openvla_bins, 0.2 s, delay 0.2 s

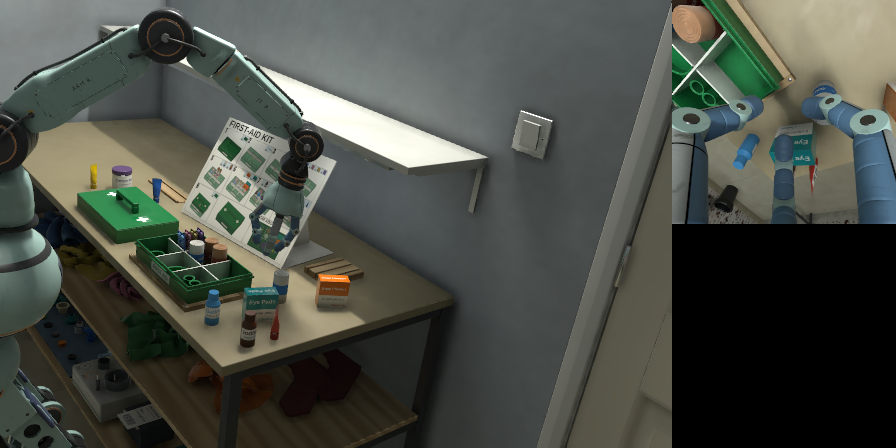R -150 46 1574, -34 87 34, 82 46 -34, 38, tips 0 -29 147, 22 13 147, -23 13 147. Base. Camera 779, 14 -92 -38

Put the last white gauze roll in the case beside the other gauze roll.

133 137 129 127 135 131 68 128 128 128 128 128 128 128 128 128 128 128 128
